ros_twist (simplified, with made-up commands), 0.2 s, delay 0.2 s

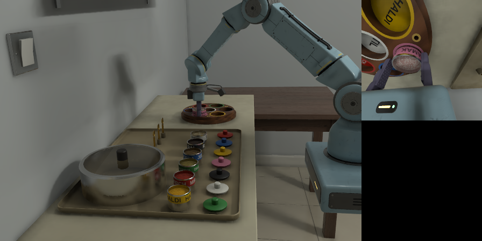R 563 -274 43, 1 0 -100, -11 99 0, 63. Base. Camera 369 1107 457, 18 -94 -30, -98 -18 -5

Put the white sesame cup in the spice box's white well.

twist: {linear: {x: -0.002, y: 0.014, z: 0.068}, angular: {x: 0.00, y: 0.00, z: 0.00}}
gripper: {position: 0.063}
cmd_vel: {linear: {x: 0.000, y: 0.000}, angular: {z: 0.00}}
